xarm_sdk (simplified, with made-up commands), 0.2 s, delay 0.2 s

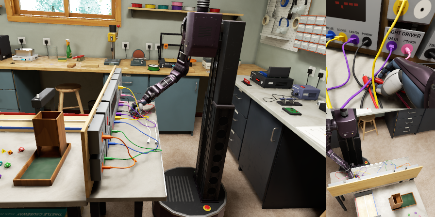R 393 -15 12, 14 54 -83, 99 -13 9, 9, tips 14 24 104, 12 56 105, 5 36 62, -8 33 56, -18 33 50. Base. Camera 348 1328 611, -9 -92 -38, -100 7 6
arm.set_servo_cartesian([393.2, -14.8, 12.2, 174.1, -33.7, 86.0])
arm.set_gripper_position(99)
arm.move_thumb(14.1, 24.3, 103.6)
arm.move_index(12.3, 56.2, 105.5)
arm.move_middle(5.0, 36.3, 62.4)
arm.move_ring(-8.0, 33.4, 55.5)
arm.move_little(-17.9, 32.8, 50.1)
base.move(0.0, 0.0, 0.0)

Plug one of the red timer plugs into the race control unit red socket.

arm.set_servo_cartesian([392.9, -14.1, 8.8, 174.2, -33.5, 86.0])
arm.set_gripper_position(107)
arm.move_thumb(10.8, 23.4, 105.0)
arm.move_index(13.3, 52.2, 105.5)
arm.move_middle(4.7, 36.3, 62.3)
arm.move_little(-17.6, 32.9, 49.8)
base.move(0.1, 0.1, 0.0)
